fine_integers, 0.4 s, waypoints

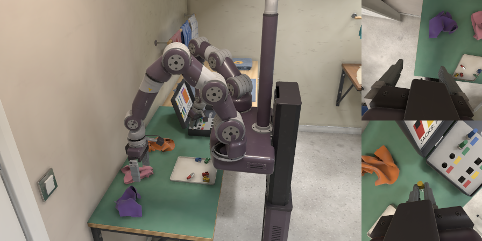R 334 -416 125, 30 -23 -93, -63 -78 -1, 15. L 391 267 291, 0 0 -100, 0 -100 0, 94. Base. Camera -45 1204 1040, 24 -85 -47, -97 -24 -6
33413,-41566,12506,28056,-9931,5471,1547,39098,26722,29129,-31415,1,29,9400,0,0,0

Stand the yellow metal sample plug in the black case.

33288,-46082,12466,23722,-13876,7278,867,39078,26727,29126,-31421,0,15,9400,2,-3,0
